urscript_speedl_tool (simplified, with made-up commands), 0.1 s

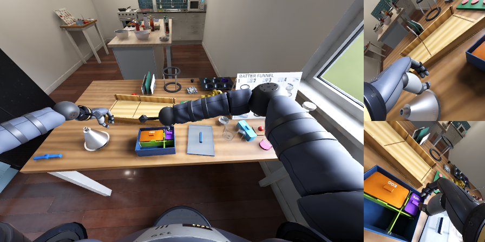R -72 519 412, 0 100 0, -7 0 100, 17, tips 15 30 124, 24 63 125, 6 63 125, -10 41 66, -22 39 59. L -402 512 430, 0 100 0, -14 0 -99, 17, tips 15 -31 124, 24 -62 125, 6 -63 125, -10 -40 66, -22 -39 59. Base. Head 0 49. Camera 637, 0 75 66, 100 0 0

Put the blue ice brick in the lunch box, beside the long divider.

right: speedl(in_tool([-0.003, 0.002, -0.010, 0.00, 0.00, 0.00]), a=5)
right: rq_move(209)
right: set_thumb([0.000, 0.000, 0.000])
right: set_index([0.000, 0.000, 0.000])
right: set_middle([0.000, 0.000, 0.000])
right: set_ring([0.000, 0.000, 0.000])
right: set_little([0.000, 0.000, 0.000])
left: speedl(in_tool([0.000, 0.000, 0.000, 0.00, 0.00, 0.00]), a=5)
left: rq_move(210)
left: set_thumb([0.000, 0.000, 0.000])
left: set_index([0.000, 0.000, 0.000])
left: set_middle([0.000, 0.000, 0.000])
left: set_ring([0.000, 0.000, 0.000])
left: set_little([0.000, 0.000, 0.000])
set_base([0.000, 0.000, 0.00])
set_head([0.00, 0.00])
